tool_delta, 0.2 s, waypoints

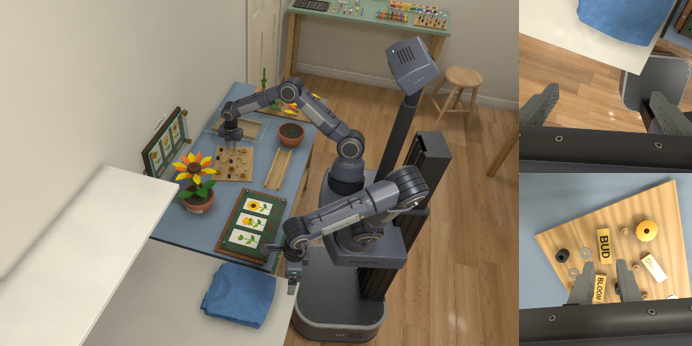R -110 1280 1403, 0 100 0, 95 0 -30, 25. L 122 1081 605, 0 100 0, 4 0 100, 110. Base. Camera 1335, 2 72 69, 100 -2 0

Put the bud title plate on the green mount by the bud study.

R504500504500500500500 L500500500500500500500 B500500500
